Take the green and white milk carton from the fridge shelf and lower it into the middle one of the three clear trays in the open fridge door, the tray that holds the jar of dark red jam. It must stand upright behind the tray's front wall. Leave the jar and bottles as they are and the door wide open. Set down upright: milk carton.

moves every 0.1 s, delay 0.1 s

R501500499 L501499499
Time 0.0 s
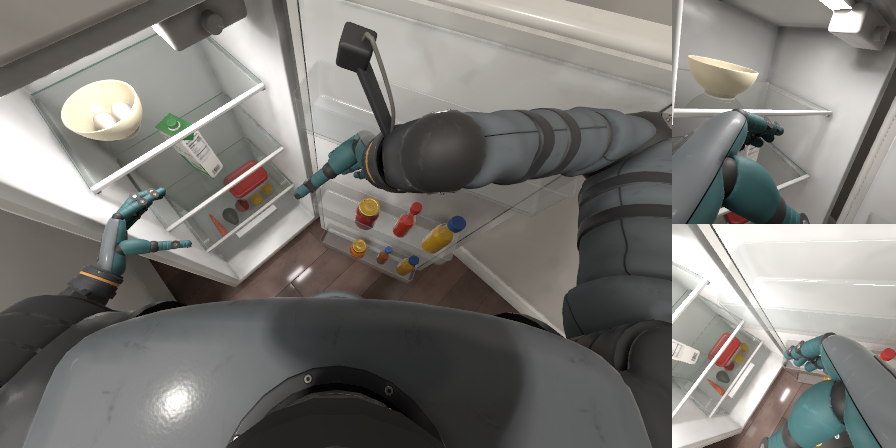C568 R496585306428569500541542581096t515488623i521606624m504606625r487607622l472604602e583558295 L419618299568546557544536418096t515512623i521394624m504394625r487393622l472396602e433594201

Lt500501499i500498499
Lt500508497i500491496m500495498r500498499
Lt499515492i500484491m500490494r500492495l499495497
Lt501521487i500478485m500481487r500485490l499489492
Lt502518486m500481486r500482488l498482484
Lt499510491i500489489r500488491l499486487
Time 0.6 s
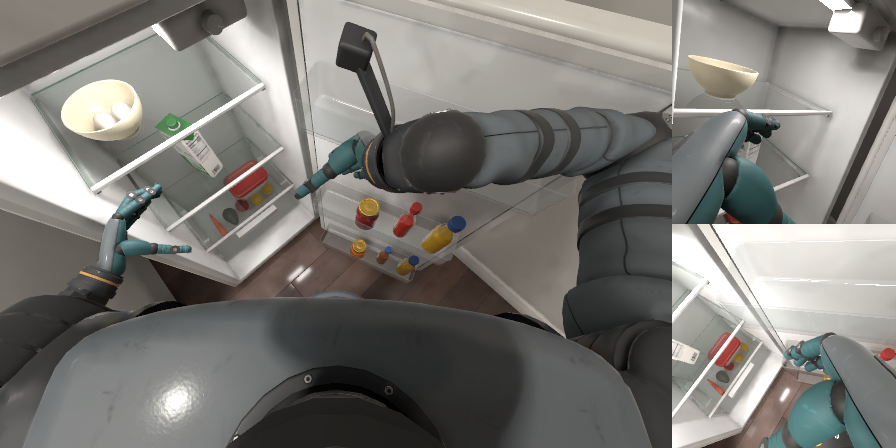C568 R496585306428570500541543581096t515488623i521606624m504606625r487607622l472604602e583558295 L419618299568546557544536418096t515528614i521378616m504380617r487383615l471389597e433594200

Lt499505495m500493494r500492494
Lt499501497r500494495l499496495
Lt500499500i500501501m500501501r500498498l500499499
R500498496498498500500 L508504496498501498500t500495505i500506505m500505505r500504503l501503503
R498497492493495498500 L520510490494502496500t500496505
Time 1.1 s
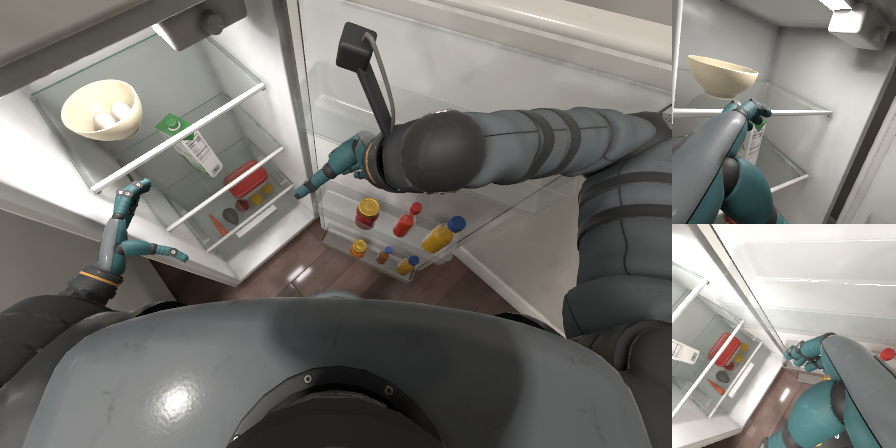C568 R496585305428570499541543581096t515488623i521606624m504606625r487607622l472604602e583558295 L419618299568546556544536418096t515536607i521371608m504371609r487371606l470378587e433594200

R498495489490492498500 L529515489490503494500t500496504i500505504m500505504
R499494486489491498500 L532518491488504492500t500498501i500502501m500502500
R502495486488490498500 L529518498486505492500t500491505i500506503m500504501
R505496487488490499500 L522516505485507493500t500498501i500501500m500501500
R510499488488491500500 L514514511484507494500t500495502i500504502m500503501
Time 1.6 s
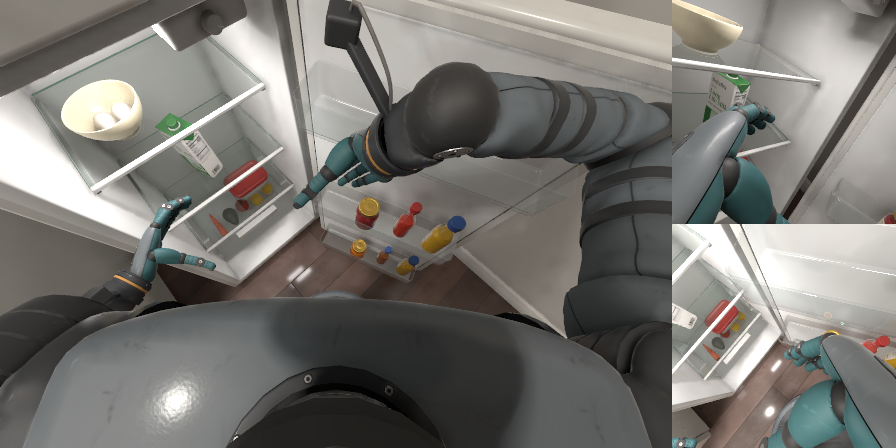C568 R496583299432570477532555577096t515488623i521606624m504606625r487607622l472604602e583556296 L433626296577547543542514410096t515530612i521378613m504377613r487376610l471380590e433591197

R515503487488491501500 L507510515484507496500t500503498i500497499m500499500e456487523
R520510485488491502500 L499506517483507498500t500499501i500499500
R524519483488491503500 L493503519483505500500t500493504i500503501m500501500
R526527481490493504500 L488500520483501502500t500487507i500507503m500504501
R524532481493495504500 L486496520484498505500t500504498i500498499m500499500
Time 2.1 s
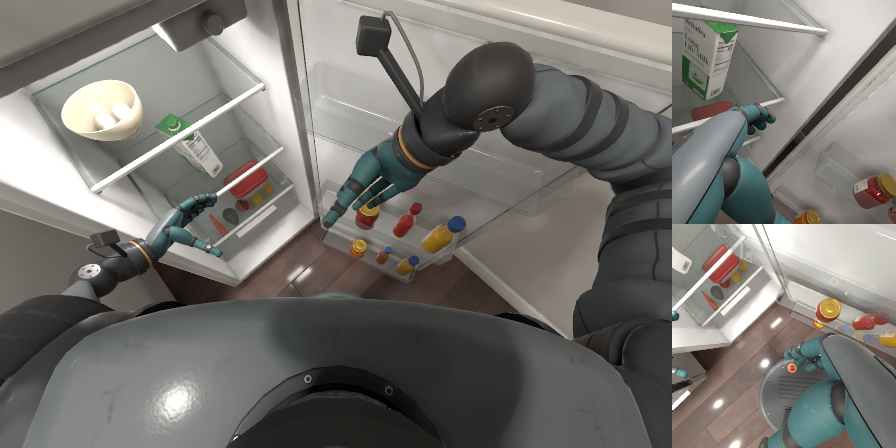C568 R505587291437560451517573566096t515488623i521606624m504606625r487607622l472604602e594560287 L436632303585550517530482406096t515526615i521379614m504377614r487376610l471380590e410583210

R521536481496497504500 L484494520486493507500
R518538481498498503500 L485494520489489508500
R515539481499499503500 L488498519494486507500e487483517
R513539482500500502500 L489504518501484505500e499502506
R512540484501500501500 L490508517506483504500
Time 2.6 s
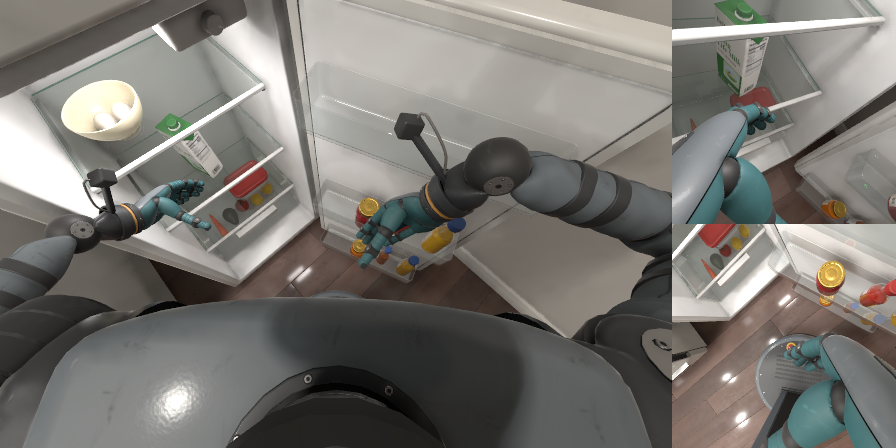C568 R515606280436551442508579561096t515488623i521606624m504606625r487607622l472604602e607567267 L427631314576563515545466418096t515529613i521377613m504377614r487376610l471380589e395569224

R512541486502500501500 L492512515509484502500
R514541490503500501500 L493513516511484501500
R517540493503501500500 L494514517511485501500
R521538496505501499500 L494513518511485501500
R526536499507501498500 L493513518510485501500
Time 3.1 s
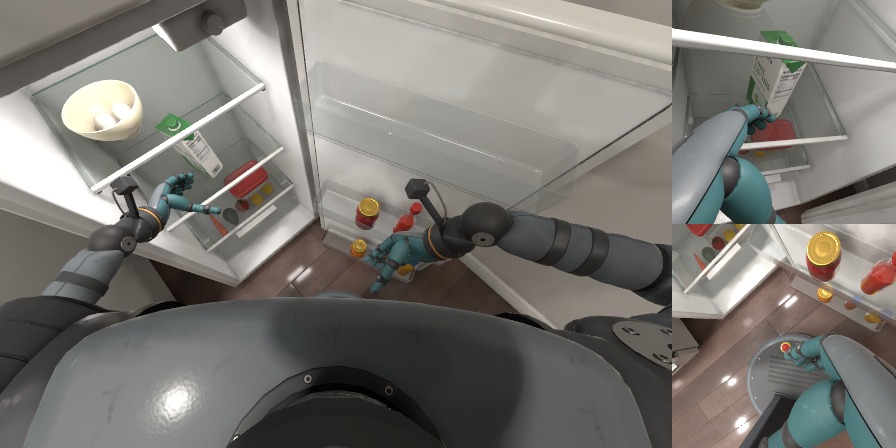C568 R522628274435551444506577563096t515488623i521606624m504606625r487607622l472604602e610568255 L422637325564561547569480431096t515529613i521377613m504377614r487376610l471380589e406586221

R528530502507501497500 L491511518510485500500
R526523505507501496500 L489509519511485499500
R518515504505500497500 L487507521511485499500
R508506502 L485505521512485499500
L482502521512486498500
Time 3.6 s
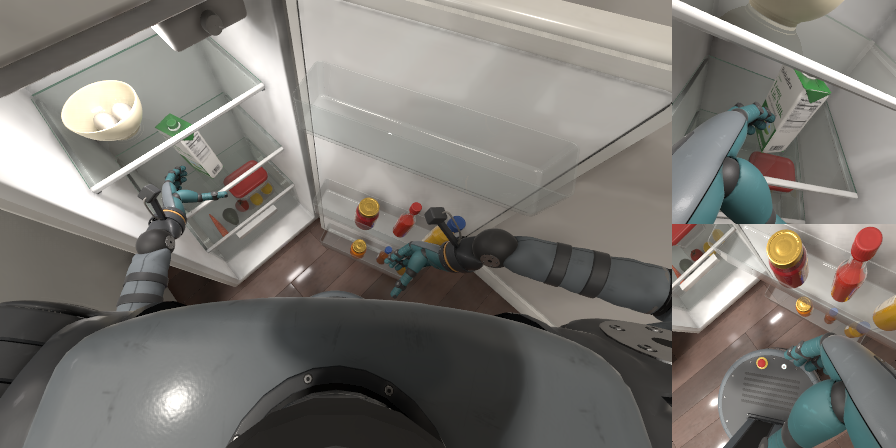C568 R535644276437560451510569572096t515488623i521606624m504606625r487607622l472604602e612566249 L416642337548548574586491450096t515529613i521377613m504377614r487376610l471380589e427605226

L479499522513487498500
L474495522514489497500
L470492522515490497500
L466489521515491497500
L465488520515492497500
